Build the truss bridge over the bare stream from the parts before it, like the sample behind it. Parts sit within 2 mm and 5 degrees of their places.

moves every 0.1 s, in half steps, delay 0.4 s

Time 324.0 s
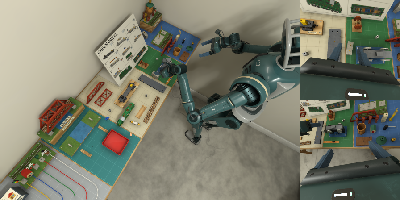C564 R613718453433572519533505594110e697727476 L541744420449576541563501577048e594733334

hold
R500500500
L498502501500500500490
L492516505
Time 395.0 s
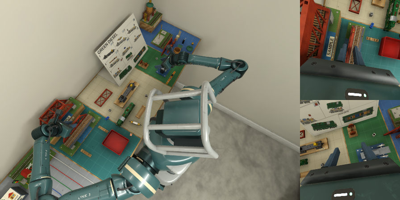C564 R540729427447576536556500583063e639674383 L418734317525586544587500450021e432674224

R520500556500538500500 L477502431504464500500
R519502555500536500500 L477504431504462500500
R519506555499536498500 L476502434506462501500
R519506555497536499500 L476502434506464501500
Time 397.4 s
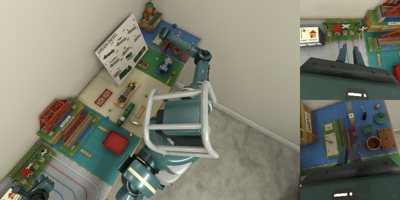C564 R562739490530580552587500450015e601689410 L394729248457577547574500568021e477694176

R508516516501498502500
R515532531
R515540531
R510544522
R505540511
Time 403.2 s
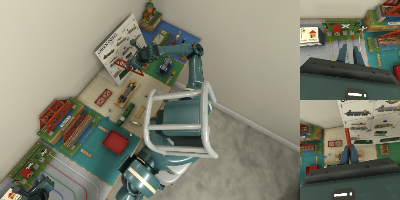C564 R487698396442579522536501593006e585681413 L394730248457577547574500568021e477695176

R452496429501464502500e442498495
R453494428498464501500e440496491
R452496426498462501500e437498488
R449496426500462500500
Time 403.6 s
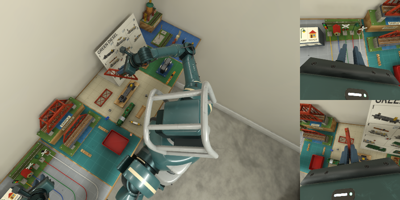C564 R477698381439579505508500600006e573681413 L394729248457577547574500568021e477695176

R448494424500462500500
R448496419500462500500
R447496418501464502500
R446494416501464502500
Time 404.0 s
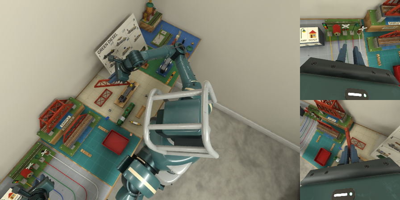C564 R466697364440579487479500598006e559681411 L394729248457577547574500568021e477694176

R445494412498462501500
R442494411498464501500
R441496409501466502500
R442502411501466502500
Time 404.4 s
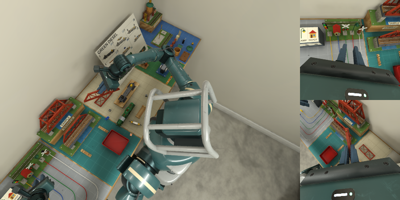C564 R454696346446579471452500588006e543681405 L394730248457577547574500568021e477694176

R442512411501468502500
R448538424499474503500
R456564436498476501500
R469588456500482500500
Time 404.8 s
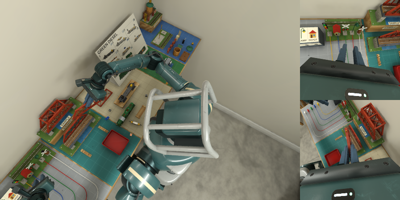C564 R441695326456579457429500571006e525680393 L394730248457577547574500568021e477694176

R482598471500490500500
R487604480500492500500
R490598485501492502500
R493576490
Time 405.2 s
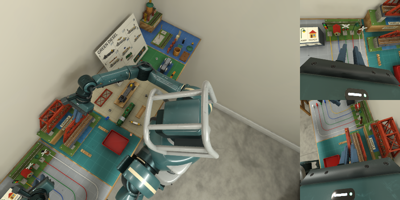C564 R431705310466579448416500554006e512683377 L394730248457577547574500568021e477694176

R498550497
R500526500500500500500
hold
hold
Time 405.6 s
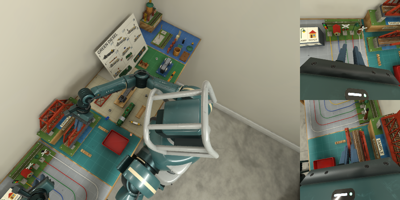C564 R428727305469579446413499549006e510694371 L394730248457577547574500568021e477694176

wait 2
R496510505
R492520510
R494520506
R498514501
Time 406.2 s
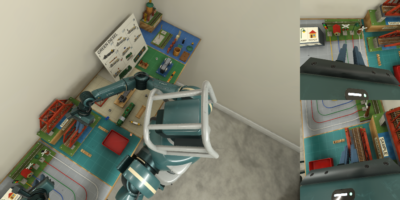C564 R428732305469579446413499549006e510698370 L394730248457577547574500568021e477694176

R500510500502500499500
R500508500
R500510500
R500510500
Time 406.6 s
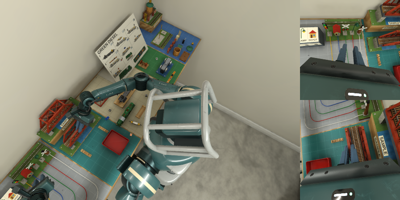C564 R426735306469579446413499549006e510699370 L394730248457577547574500568021e477694176

R500506500
hold
hold
R500502500498500501515
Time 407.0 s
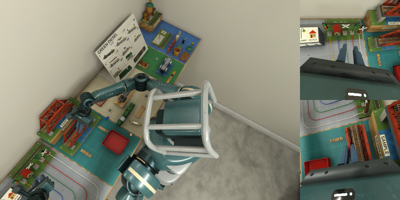C564 R426737306470579447413499549006e510700369 L394730248457577547574500568021e477694176

R500500500
hold
R500498500
hold
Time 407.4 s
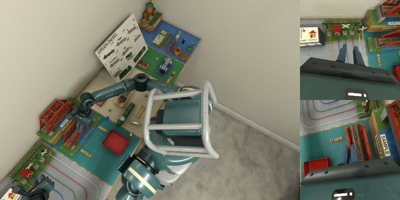C564 R426738306470579447413499549006e510700369 L394729248457577547574500568021e477694176

hold
hold
hold
hold
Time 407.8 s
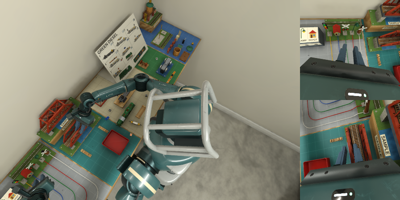C564 R426738306469579447413499549021e510700370 L394730248457577547574500568021e477694176

hold
hold
hold
hold
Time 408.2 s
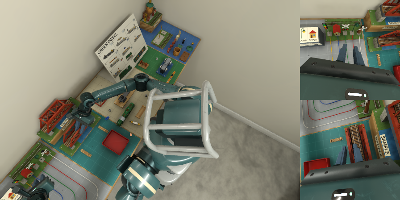C564 R426738306469579446413499549021e511700370 L394730248457577547574500568021e477694176

hold
hold
hold
hold
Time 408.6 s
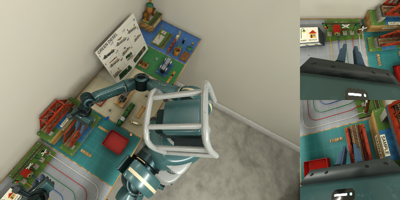C564 R426738306469579446413499549021e511700370 L394730248457577547574500568021e477694176

hold
R502472503 L502476506500500500540
R499446510 L505448511500502500540
R486440526500504500500 L512428526500508500540e479500509
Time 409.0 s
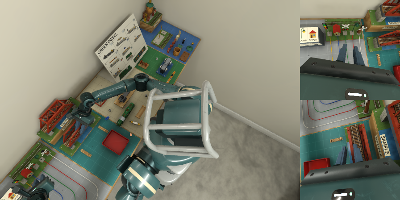C564 R426738306469579446413499549021e511700370 L394730248457577547574500568021e477694176

R475448542500510500500 L517420541500512500540
R497464562500520500500 L525430565501518502537
R531484578500528500500 L533452584501524502500
R557496580500532500500 L539476596500528500500
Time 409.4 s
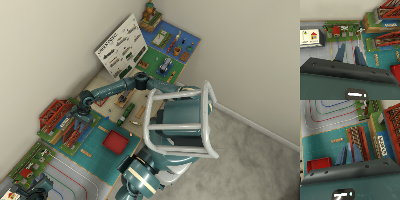C564 R427732307469579446413499549021e510697371 L395724249457577548574500567034e476693176

R565500575498534501500 L540498598502528499500
R568502572498534501500 L541512597502530499500
R570504571500534500500 L540514595503530501500
R571504573499536498500 L540516598503530501500
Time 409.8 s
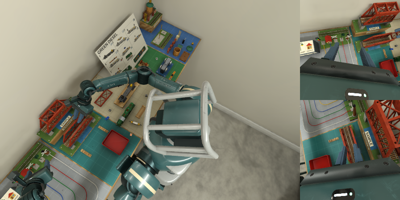C564 R427724320462579452421499561021e515693380 L400709263463576553582500557070e468690179

R568502572499534498500 L541516597503530501500
R569502574500534500500 L541516597503530501500
R568502572500536500500 L540516595501530502500
R568502572500536500500 L540516595500530500500e446470571
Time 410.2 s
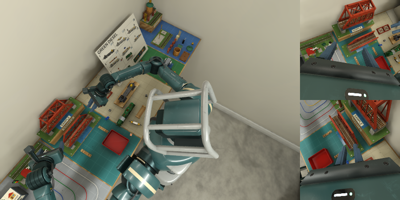C564 R442724337449578463440498580021e532694398 L409711285477576561593499536080e458683186

R567502571500534500500 L539514594502528499500e451470575
R568502572500534500500 L539514594503528501500e456474579
R571500573500536500500 L543516596503530501500
R571502573500534500500 L540514595503530501500
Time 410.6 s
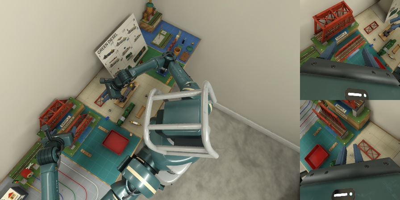C564 R458724353441578478464499593021e552695408 L419714306491575565599500514080e445677198

R571504573500534500500 L539516594501530502500
R572502575500536500500 L541518593501530502500
R572502575499534498500 L541518593503528501500
R573502576499534498500e591476486 L537528590502526499500
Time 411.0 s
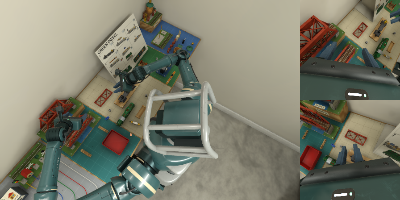C564 R473724370437577495490499600021e571694412 L428718328507574566600499491080e435671217

R575502575500534500500e591472479 L535542584500526500500
R577502572500534500500 L531558573501522502500
R579506563500530500500 L526572562503518501500
R584512548502526499500 L519584547503514501500
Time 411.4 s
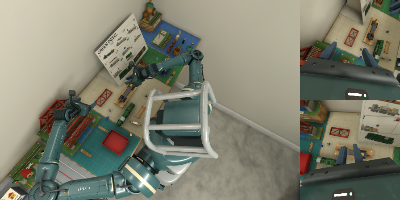C564 R490725386437577511517500599021e592692412 L438722349521574564595500468080e429673238

R583516529500520500500 L511584531501508502500
R568514513500514500500 L506568517500504500500
R547512503500508500500 L504548509500502500500
R522508500 L499524503
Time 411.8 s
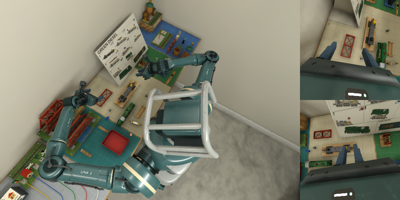C564 R507726402442577526541500591021e612686405 L445735366533573560588500452080e429681258

L500508500
L500500500500500500500
R500500500
L499496498500500500460
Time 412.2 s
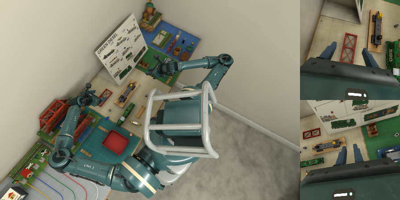C564 R522729406445577533552500586021e627680396 L447749371535573558585500448080e431691265

L500474496500500500460
L498446489500500500460e493464485
L491424475500500500462e490452470
L486414459
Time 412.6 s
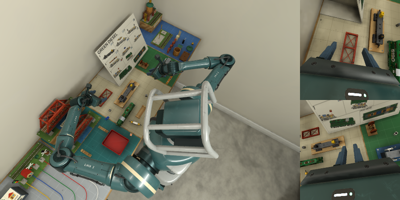C564 R523729406445577533552500586021e627680396 L447750371535573558585500448080e431691266

L480420439498500501500
L474434424
L471448414497498499500
L468458406
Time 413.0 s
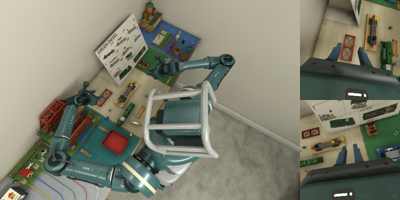C564 R523729406445577533552500586021e627679396 L446737367535573558585500448047e429685262

L467464405497500502500
L466464403497500502500
L469464404e521490418
L469466404497500499500e525488422
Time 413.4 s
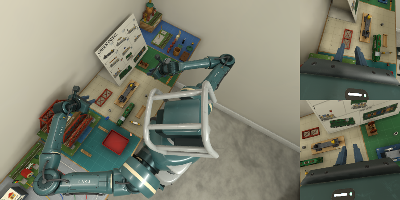C564 R523729406445577533552500586021e627679396 L439724349534574558586500449032e428677245

L467474405496498500500
L467488405
L471524419498500501500
L477560439498500501500
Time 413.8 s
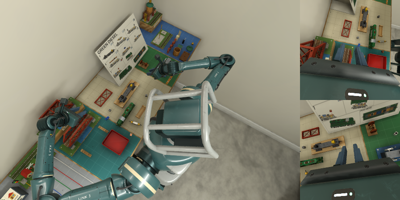C564 R523729406445577533552500586021e627679396 L432715328533575557586500450032e431675225

L487564465
L496550486
L498526497498500501500
hold
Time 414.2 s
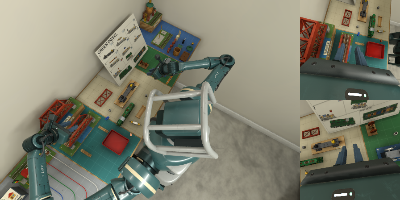C564 R523729406445577533552500586021e628680396 L425717309532577556587500450032e438677210

L500500500
hold
L502502503500500500490
L509514518499500498500
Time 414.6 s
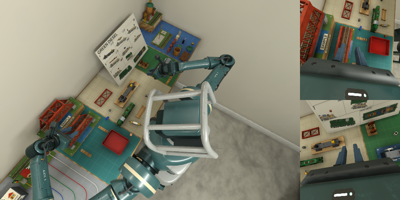C564 R523729406445577533552500586021e628680396 L424725305531577555587500450032e439680207

L518530531
L517540530
L512542523
L505538511500500500500
L502536503
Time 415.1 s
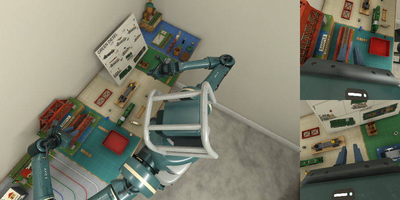C564 R523729406445577533552500586021e628680396 L425728308532577555587500450022e439680208

L500522500
hold
hold
L499500498498500501478
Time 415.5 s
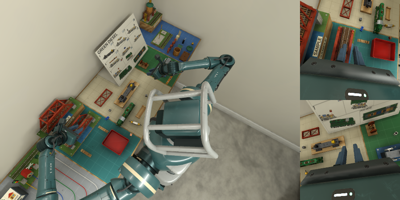C564 R523729406445577533552500586021e628680396 L428737312532577555587499450022e436682212

hold
hold
hold
hold
hold
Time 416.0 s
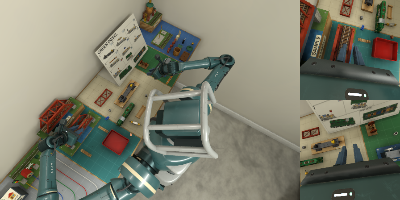C564 R523729406445577533552500586021e628680396 L428738312532578554587499450018e436683212

L501498502
L501488502e500492500
L502476499e503486498
L507474496
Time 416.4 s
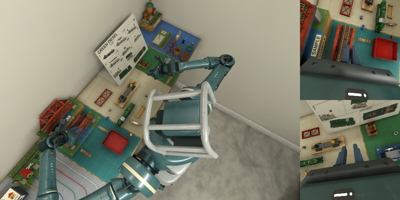C564 R523729406445577533552500586021e628680396 L428738312532578554587499450006e436683212

L512482492
L508488495
hold
hold
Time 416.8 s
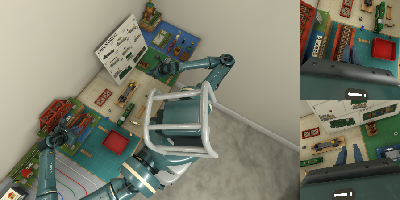C564 R523729406445577533552500586021e627679396 L428736312532578554587499450006e436681212

hold
L497504502
L492510505
L491510504
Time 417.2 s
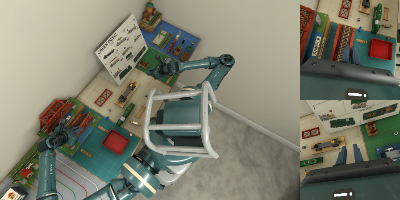C564 R523729406445577533552500586021e627679396 L430733311532578554587499450006e437680210

L492508503
L497508502
L500510500
L500510500
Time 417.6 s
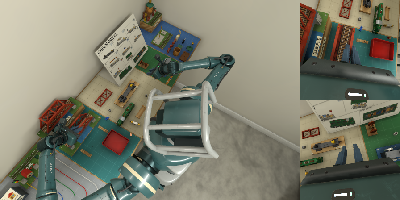C564 R523729406445577533552500586021e627679396 L428735312532578554587499450006e437681211

L500508500
L500508500
L500506500
L500504500
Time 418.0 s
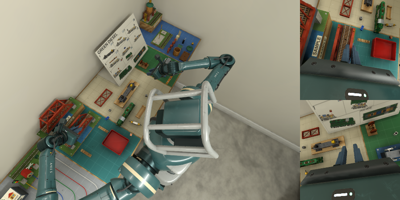C564 R523729406445577533552500586021e627679396 L428737312532578554587499450006e436681212

hold
hold
R474500493501492502506
R449500483501482502500
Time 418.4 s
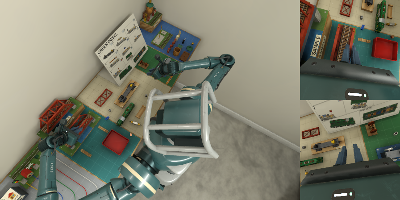C564 R523729406445577533552500586021e627679396 L428738312532578554587499450006e436682212

R426502474501472502500
R413500466502466503500
R412500459500464504500
R414500456500464504500
R417500453500464504500e425522527
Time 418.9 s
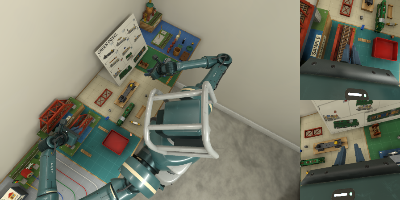C564 R517729404442576529546500589027e623682399 L428738312532578554587499450006e436682212

R421500451500464504500e424514523
R427500450499464506500e432518516
R432500446498464504500e431518511
R435500447499464503500
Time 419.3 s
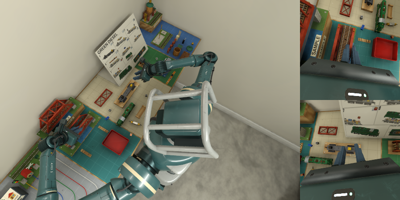C564 R498729395435575513520500598027e607690408 L428738312532578554587499450006e436682212

R435500444499464506500
R437500443499464506500
R437500443498464504500
R436498446498464504500
